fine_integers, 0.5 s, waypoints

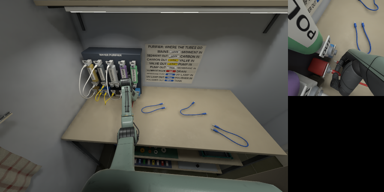R 225 -745 57, 56 -42 -71, -79 0 -62, 0, tips 24 42 129, 25 67 131, 8 54 76, -14 51 67. Base. Head -86 43. Camera 36 -83 690, 5 -73 -68, -100 -7 0
22451,-74544,5670,-18027,20976,-11065,0,2373,4218,12884,2452,6678,13126,796,5404,7586,-1405,5147,6720,0,0,0,-15003,7491

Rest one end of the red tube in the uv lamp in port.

22364,-76154,6070,-19071,21730,-10442,0,2735,6919,11103,3062,4217,11258,796,5401,7504,-1407,5191,6682,27,0,-10,-14997,7491
